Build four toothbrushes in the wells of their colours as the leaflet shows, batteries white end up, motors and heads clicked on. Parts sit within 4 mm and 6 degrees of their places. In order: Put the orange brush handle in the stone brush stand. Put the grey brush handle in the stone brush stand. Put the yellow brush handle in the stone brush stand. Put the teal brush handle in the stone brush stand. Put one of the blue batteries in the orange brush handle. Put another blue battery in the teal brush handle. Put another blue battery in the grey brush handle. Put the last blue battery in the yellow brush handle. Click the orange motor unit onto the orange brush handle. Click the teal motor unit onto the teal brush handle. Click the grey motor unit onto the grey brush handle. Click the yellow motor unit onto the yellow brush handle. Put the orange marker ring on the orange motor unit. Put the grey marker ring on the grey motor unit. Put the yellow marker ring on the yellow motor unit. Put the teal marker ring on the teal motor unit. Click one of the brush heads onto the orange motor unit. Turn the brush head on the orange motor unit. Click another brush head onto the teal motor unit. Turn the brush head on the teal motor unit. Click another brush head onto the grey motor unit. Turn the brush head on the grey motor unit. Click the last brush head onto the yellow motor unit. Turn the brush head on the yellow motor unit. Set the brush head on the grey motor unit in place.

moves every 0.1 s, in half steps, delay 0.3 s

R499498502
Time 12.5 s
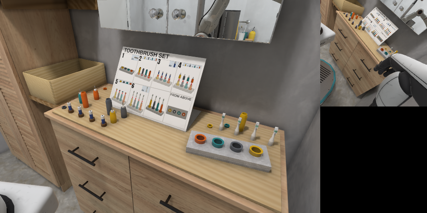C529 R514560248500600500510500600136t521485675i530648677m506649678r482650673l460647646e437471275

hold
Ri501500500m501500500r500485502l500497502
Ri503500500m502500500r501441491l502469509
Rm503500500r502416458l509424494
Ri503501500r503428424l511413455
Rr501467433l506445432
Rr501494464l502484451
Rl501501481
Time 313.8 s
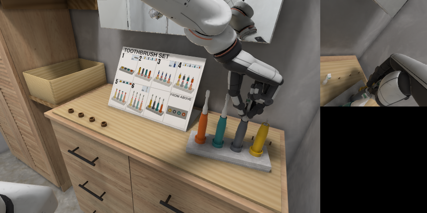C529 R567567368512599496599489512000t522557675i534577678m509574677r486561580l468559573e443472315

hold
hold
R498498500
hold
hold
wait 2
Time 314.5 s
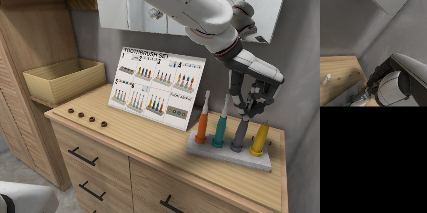C529 R567566369511599496599489512000t523557675i534577678m509574678r486561580l468559573e442472315

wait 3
Rm500496498
Rt499504499i499498499m500500499r500499502l501499502
Rt499496501i500504500m500507500r500498506l502496504
Rt499490501i500509500m500512500r500497511l501497510
Rt499488501i500509500m500512501r500498507l500498506
Rt499492501i500507500m501510501l500500503
Rt500497500i500503500m500504500r500500503l501500502
Ri500501500m501500500
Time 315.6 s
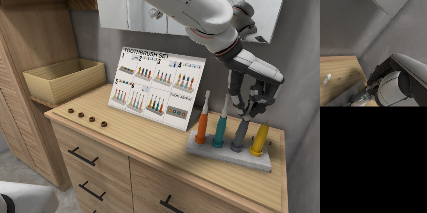C529 R567567369511599496599489512011t522551676i534583678m509582677r486558588l469556580e442472315

Ri500499500m500499500r500500503l501500503
R497496497502490508500r500499502
R495494495504478516500r500499502
R497494495504470517500l500500501
R497496497503462512500
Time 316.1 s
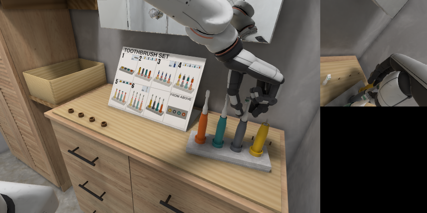C529 R567567369510599497599490513020t522546676i534588678m509588678r486558592l470556583e442472315

R500496498503458503500
R499496496502456500500
R499498496502456500500
R498498499502456501500
R498498499502456501500
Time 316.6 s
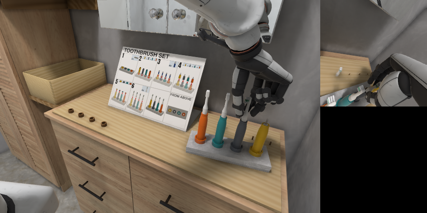C529 R566566368502600499588499548020t522546676i534587678m509588678r486557594l469556585e447473312

R500496498502450501500
R500498498502444501500
R500498498502440501500
R499498496502432501500
R499500496502422501500
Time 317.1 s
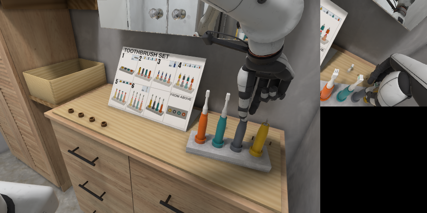C529 R567566368501600500558499582020t522546676i534587678m509588678r486557594l469556585e455477310

R499500496502426501500
R498500499501436504500
R498498499501446504500
R500500498500454502500
R497500497500470502500
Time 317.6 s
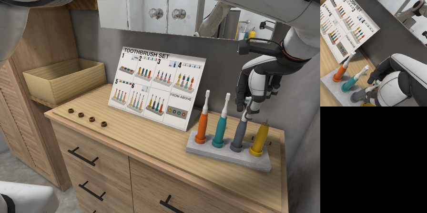C529 R567566368502600502502498600020t522546676i534587678m509588678r486557594l469556585e468488310

hold
hold
hold
Ri500499500m500499500
Rt500504500i500495500m500495500
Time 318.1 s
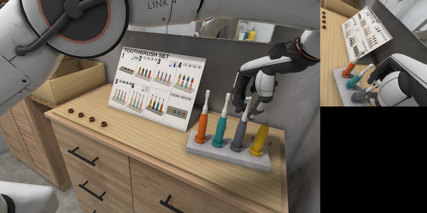C529 R567566367501600502474498597020t522546676i534587678m509588678r486557594l469556585e479501313

hold
Rt500504500i500494500m500495500
Rt500504500i500494500m500495500
Rt500504500i500494500m500495500
Rt500504500i500494500m500495500
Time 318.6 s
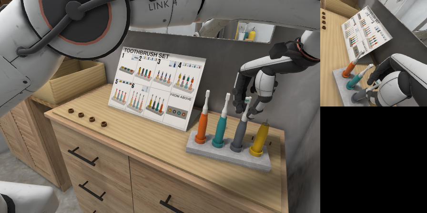C529 R567566367500600502474498597012t522550676i534582678m509583678r486557594l469556585e480501313

Rt500504500i500495500m500495500
Rt500501499i499499499m500499499
Rt500505498i499499499m500498498r500501497l501500497
Rr500500496l501501496
Rt500506499i500498500m499496499r500500496
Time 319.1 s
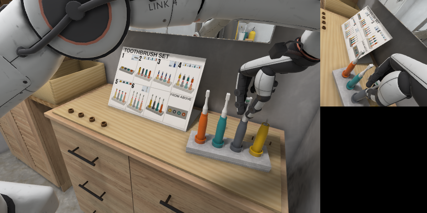C529 R567566367500600502474498597002t522553677i534574678m509578679r486557594l469556585e480501313

Rr500500496l501501496
R498496500498510500500m500495498r500500496
R499496502494526501500m500495498r500500496l500501497
R499496502496542501500t500506498i500498499m500494497r500501496l500501497
R498496500498552499500r500501496l500501497
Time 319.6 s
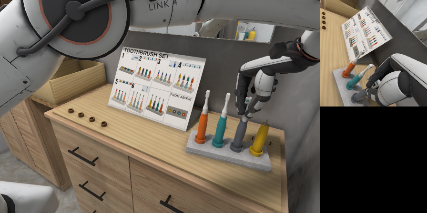C529 R567566367500600501477498597000t522555676i533573678m509579679r486557588l470557579e479500313

R498496499500562498500t499507498r500501496l500501497
R496496501500570498500r499501497l500501497
R496496501499574496500r499501497
R496496501499570496500r499502498l500501498
R496496501499566496500
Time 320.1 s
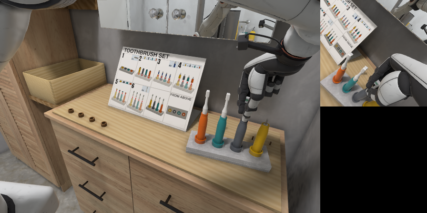C529 R567566368498600499521501598000t522554676i533572677m509579678r486558583l469558575e469488311

R498496500499558496500
R497496503499552496500r500502499
R496498501500550498500
R496498501500548498500
R498496500497546497500
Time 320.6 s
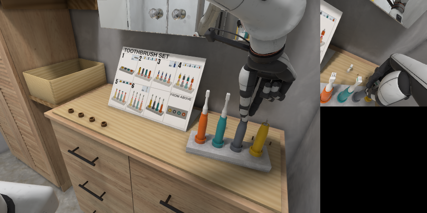C529 R567566368498600500574501568000t522554677i533572677m509579678r486560580l469560572e453476311

R499496502498542499500
R497496503498540499500
R496498501498534499500
R498500500498518499500
R498502500
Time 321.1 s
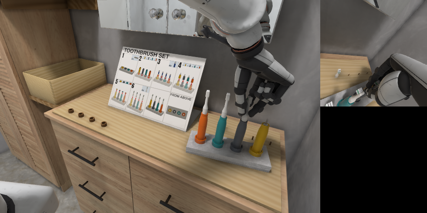C529 R567565368499600501595501531000t522555677i533572677m509579678r486561580l469560572e447473313

hold
hold
R496498499498506500500
R493496498498514499500
R496498499
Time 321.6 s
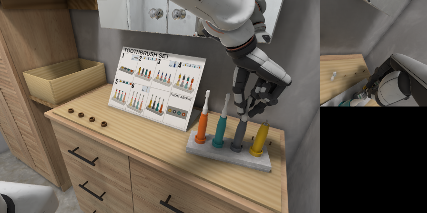C529 R567566369500600501598500520000t522555677i533572677m509579678r486561580l469560572e446473314

hold
R498500500
hold
hold
R498496499500510500500
R498496499500516500500i500501500m499493497
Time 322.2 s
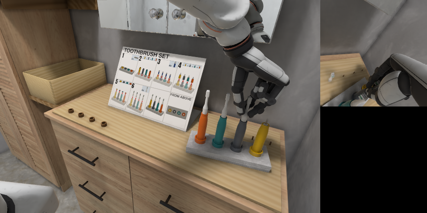C529 R566566368500600499599500513000t522555676i533572677m509579678r486561580l469560572e445473315

R498496500500512500500
R498498499
R498498499i499498500m500493497
hold
hold
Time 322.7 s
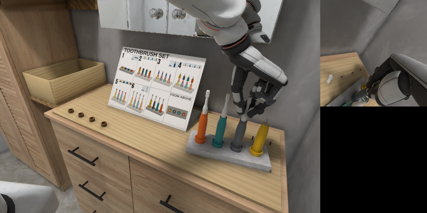C529 R566566368500600500600500505000t522555676i533573677m508578678r486561580l469560572e445473316

Rt499503499i500499500m500496499
Rt500501500i500501500m499500500
Rt500499500i500502500m500501500
Rt500498500i500503500m500502500
Rt500498500i500503500m500503500
Rt500497500i501503500m500503500
Rt500492500i501514500m500509499r500497504l501497503
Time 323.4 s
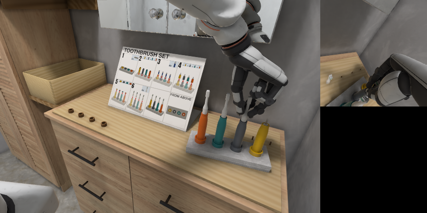C529 R566566368500600499600500505000t522554677i533573678m508579679r486561580l469560572e445473316

Rt499487500i501520500m500513499r500496505l500498504
Rt499483500i500521500m500516499r500497509l501497508
Rr500499506l501499504
Ri500506501l502497505
Rt500498500r500500503l501499504
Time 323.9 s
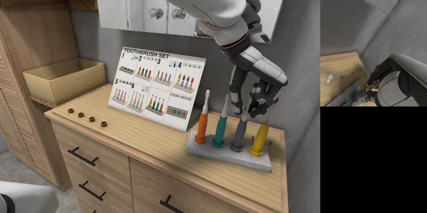C529 R566566368500600499600500505020t522546677i534586677m508588678r486558583l469557575e445473316

Rr500500503l501499503
Rr500500503l500500502
R498490499r500500503l500501502
R498478499
R498462500
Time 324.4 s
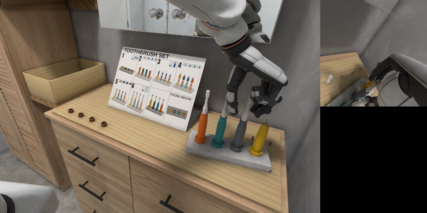C529 R566566368500600499600500505045t521533677i534600678m508599677r486557591l470555583e445473316

R498452500
R498442499
R498434499
R507434496500494502500
R525438492501480504500
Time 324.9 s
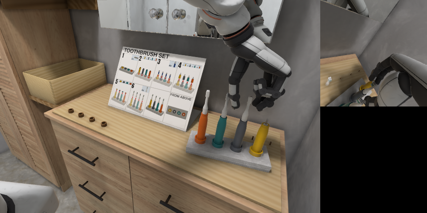C529 R566557369500600500600500505045t521533677i534600678m508599677r486557594l470556585e443472315

R540464488501470504500
R552496487501468504500
R551526491501466504500
R545538499503466503500
R535542508502466501500
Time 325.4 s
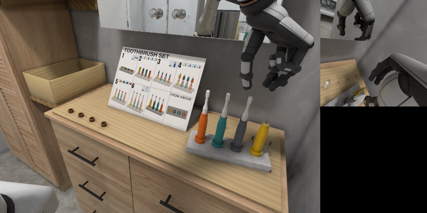C529 R571544367498600499598502518045t521533677i534600678m508599677r486557594l470556585e447474314

R527544516502466501500
R520548524502466501500
R514548530503466503500
R509550535501468504500
R503550538501468504500
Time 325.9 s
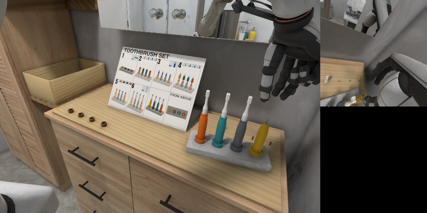C529 R583554369495600498586506551045t521533677i534600678m508599677r486557594l470556585e464485315

R498550542503466503500
R491550546503466503500
R482548550501468506500
R470544555501466506500
R459536558501466506500
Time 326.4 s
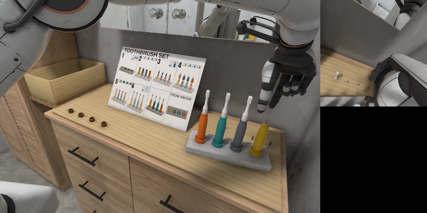C529 R585567379492600496565508575045t521533677i534600678m508599677r486557594l470556585e475498320

R447528559501468506500
R440522558501470506500
R439520552503472505500
R449520542503476503500
R465518525500484502500
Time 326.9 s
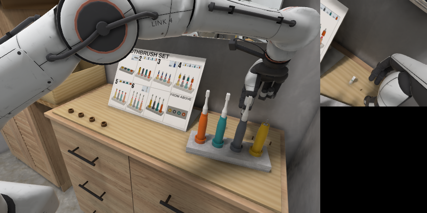C529 R576577393489599494541511591045t521533677i534600678m508599677r486557594l470556585e479506326

R483512513500492502500
R493504504
R498498499
hold
hold
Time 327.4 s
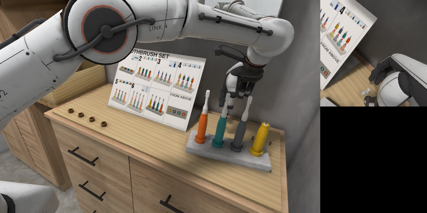C529 R565583403488599492522511597045t521533677i534600678m508599677r486557594l470556585e478508330

hold
hold
R499496496
hold
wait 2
R498508499t500505500i500494500m500496501
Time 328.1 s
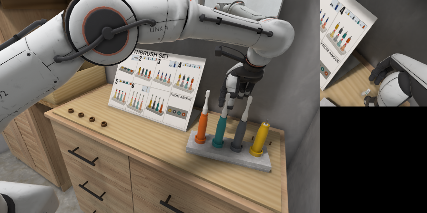C529 R566583403487599492522511597045t521533677i534600678m508599677r486557594l470556585e478508330

R498518499
R498532499t500505500i500493500m500495500
R500540498t500505500i500494500m500494500
R498548499t500504500i500494500m501494500
R498548499t500504500i500493500m501495500
R498546499t500504500i500493500m500494500
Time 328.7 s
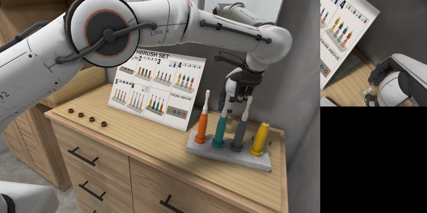C529 R566588403487599492522511597034t521539677i534593678m508595678r486557594l470556585e479509330

R498540499t500504500i500493500m500494500
R498524499t500505500i500493500m500494500
Rt500505500i500493500m500494500
Rt500505500i500493500m500494500
Rt500505500i499494500m500494500
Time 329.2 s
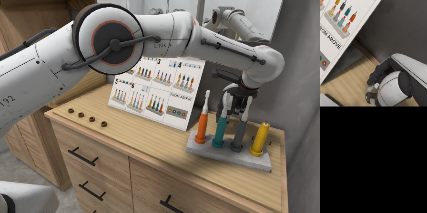C529 R566601403487599492522511597016t521546677i534581679m509584678r486557594l470556585e480512331

Rt500505500i499496499m500499499
Rt500505500
Rt500501500i500497499m500497499
Rt500503499i500496499m500494499r500500499l500500499
Rt500504498i499495499m499493498r500500496l501500496
